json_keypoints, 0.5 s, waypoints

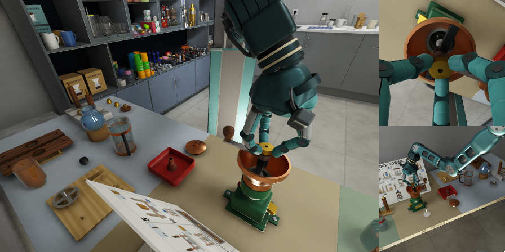R 589 35 213, -1 0 -100, -52 -85 1, 21, tips 0 -21 151, 15 9 150, -16 9 150. Base. Camera 873 -66 447, -81 -15 -56, -16 99 -3
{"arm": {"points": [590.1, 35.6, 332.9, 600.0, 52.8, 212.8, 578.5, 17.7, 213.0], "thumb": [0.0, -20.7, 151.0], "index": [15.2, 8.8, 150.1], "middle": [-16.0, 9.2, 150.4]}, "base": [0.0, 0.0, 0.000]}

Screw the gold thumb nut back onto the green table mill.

{"arm": {"points": [590.0, 36.8, 333.0, 602.8, 41.2, 213.1, 577.9, 32.9, 213.0], "thumb": [0.0, 1.2, 139.4], "index": [-10.3, -5.9, 132.3], "middle": [9.7, -5.6, 133.0]}}
